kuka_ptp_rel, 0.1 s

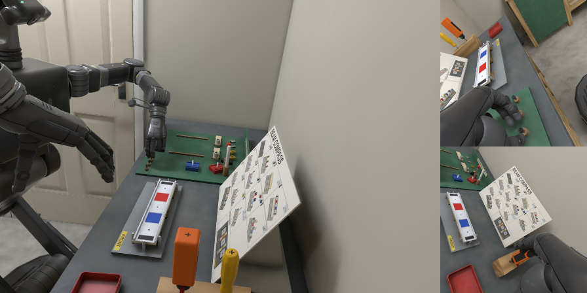R joints 110 55 -70 69 108 -93 -28, 520 -342 328, 0 0 -100, 63 78 0, 96, tips 15 -12 123, 21 106 124, 4 106 125, -13 107 122, -28 104 102. L joints 86 87 -91 129 103 -51 -32, 330 262 48, 0 0 -100, -40 92 0, 18, tips 15 -31 125, 24 -64 125, 6 -63 125, -10 -40 66, -22 -39 60. Torso joints 267. Base. Camera 846 -651 593, -23 87 -43, 94 31 11

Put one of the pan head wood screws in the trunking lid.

L: PTP_REL {A1 -0.22, A2 0.00, A3 -0.14, A4 -0.01, A5 -0.18, A6 0.27, A7 -0.09}
L: GRIP(18.7)
